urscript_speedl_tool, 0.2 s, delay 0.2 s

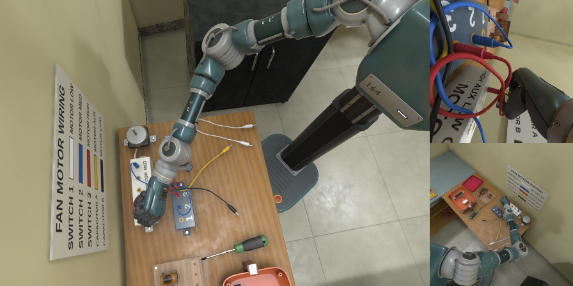R -185 771 46, -81 46 -36, 34 -12 -93, 0, tips 17 40 106, 19 54 108, 7 45 63, -10 43 56, -22 42 51. Base. Camera 865, 5 94 33, 100 -6 0

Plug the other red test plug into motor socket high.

speedl(in_tool([0.000, -0.007, -0.002, 0.00, 0.00, 0.00]), a=5)
rq_move(234)
set_thumb([-0.005, -0.081, 0.019])
set_index([-0.010, 0.077, 0.024])
set_middle([0.004, -0.003, 0.002])
set_ring([0.000, -0.011, 0.027])
set_little([0.000, 0.001, 0.026])
set_base([0.000, 0.000, 0.00])
